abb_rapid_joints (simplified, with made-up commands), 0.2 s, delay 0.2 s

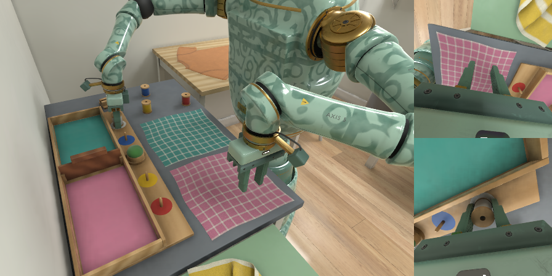R joints 97 35 -112 89 -118 76 -134, 541 -199 24, 7 0 -100, -17 -99 -1, 35. L joints 66 76 -62 135 118 -112 4, 354 312 123, -2 0 -100, 100 1 -2, 33. Torso joints 276. Base. Camera 639 601 545, -40 -68 -61, -88 48 4
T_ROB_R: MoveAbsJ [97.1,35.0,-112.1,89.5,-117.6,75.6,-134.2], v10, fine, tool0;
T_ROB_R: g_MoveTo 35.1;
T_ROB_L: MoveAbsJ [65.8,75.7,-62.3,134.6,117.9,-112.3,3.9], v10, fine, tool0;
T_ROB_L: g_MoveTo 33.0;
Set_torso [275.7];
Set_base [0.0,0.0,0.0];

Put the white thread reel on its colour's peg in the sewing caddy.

T_ROB_R: MoveAbsJ [97.1,35.0,-112.1,89.6,-117.6,75.6,-134.0], v10, fine, tool0;
T_ROB_R: g_MoveTo 48.0;
